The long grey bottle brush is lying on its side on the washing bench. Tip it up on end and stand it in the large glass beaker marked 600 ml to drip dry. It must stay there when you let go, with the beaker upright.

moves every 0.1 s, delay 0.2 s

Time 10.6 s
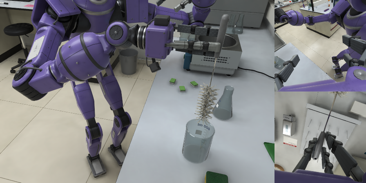C535 R550560385596498471529508596022e417602404 L531564497424549458447490584128e583606567

R499501500
R500507500
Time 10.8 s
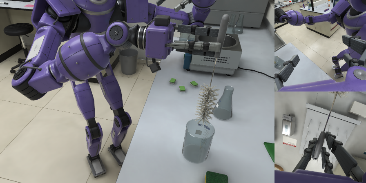C535 R550560385596498472528508596022e416602404 L531564497424549458447490584128e583606567

R500515500
R500526500
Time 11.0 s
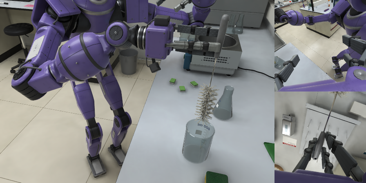C535 R549561385596498472528508596022e416603405 L531564497424549458447490584128e583606567

R500534500501500499500
R500541500
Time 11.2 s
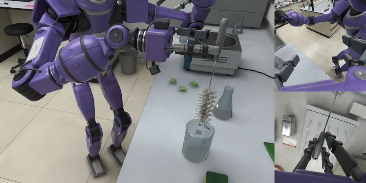C535 R549565385596498472528508596022e415606406 L531564497424549458447490584128e583606567

R500543500
R500541500
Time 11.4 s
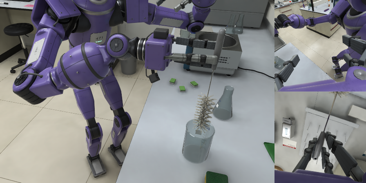C535 R549573385596498472528507596022e414613408 L531564497424549458447490584128e583606567

R500538500
R500531500
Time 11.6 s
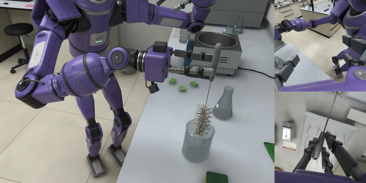C535 R549583385596498472528507596022e413619410 L531564497424549458447490584128e583606567

R500525500
R500518500500500501500
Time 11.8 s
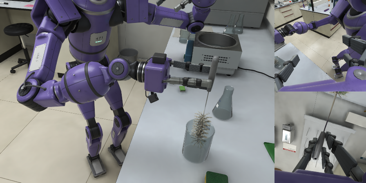C535 R549592385596498472528507596022e412623412 L531564497424549458447490584128e583606567

R500514500
R500508500
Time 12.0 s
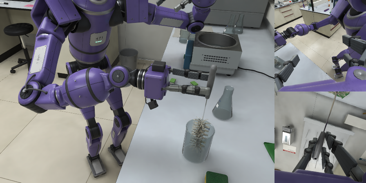C535 R549596385596498472528507596022e411625413 L531564497424549458447490584128e583606567

R500506500
R500503500
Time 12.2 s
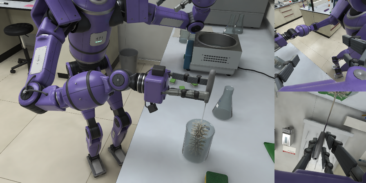C535 R549598385596499472528507596022e411626414 L531564497424549458447490584128e583606567

hold
hold
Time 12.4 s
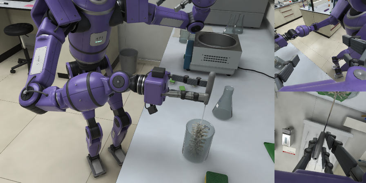C535 R549599385596499472528507596022e411626414 L531564497424549458447490584128e583606567

R500500500500500500522
hold
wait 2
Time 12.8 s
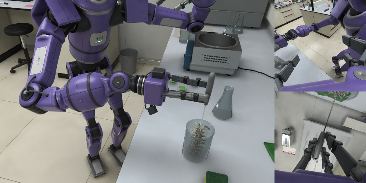C535 R549599385596499472528507596022e411626414 L531564497424549458447490584128e583606567

hold
hold
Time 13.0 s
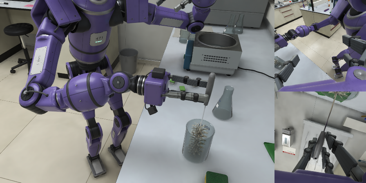C535 R549599385596499472528507596036e411626414 L531564497424549458447490584128e583606567

R498500500500500500526
R491500503
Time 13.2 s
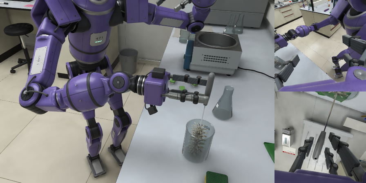C535 R549599385596499472528507596044e411626414 L531564497424549458447490584128e583606567

R482501506500500500540
R471501512500499501531
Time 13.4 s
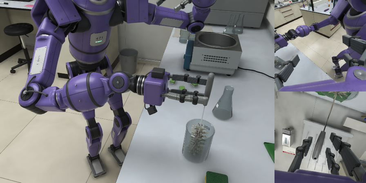C535 R548599385596499472528507596068e409627414 L531564497424549458447490584128e583606567

R462502517501499502540
R459503519501498503530
